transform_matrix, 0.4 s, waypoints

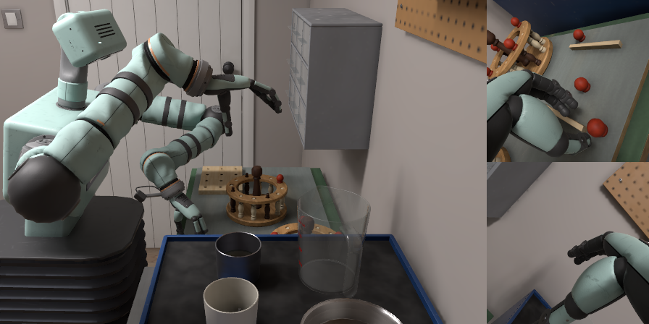R 496 -237 444, 42 8 -90, 89 17 43, 81, tips 13 -10 103, 18 89 104, 3 90 105. L 340 -43 64, 0 1 -100, -89 46 1, 31, tips 12 -17 104, 20 -61 105, 6 -61 105. Base. Camera 484 -1071 710, -1 92 -39, 100 1 0
right matrix: -0.190 0.885 0.425 0.496 0.982 0.171 0.084 -0.237 0.002 0.433 -0.901 0.444; gripper: 0.081; thumb: 0.013 -0.010 0.103; index: 0.018 0.089 0.104; middle: 0.003 0.090 0.105
left matrix: -0.464 -0.886 -0.002 0.340 -0.886 0.463 0.008 -0.043 -0.006 0.005 -1.000 0.064; gripper: 0.031; thumb: 0.012 -0.017 0.104; index: 0.020 -0.061 0.105; middle: 0.006 -0.061 0.105
base: 0.000 0.000 0.000

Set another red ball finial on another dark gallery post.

right matrix: -0.191 0.885 0.425 0.496 0.982 0.171 0.084 -0.236 0.001 0.433 -0.901 0.444
left matrix: -0.465 -0.885 -0.004 0.336 -0.885 0.465 0.005 -0.048 -0.003 0.006 -1.000 0.061; gripper: 0.032; middle: 0.005 -0.062 0.105
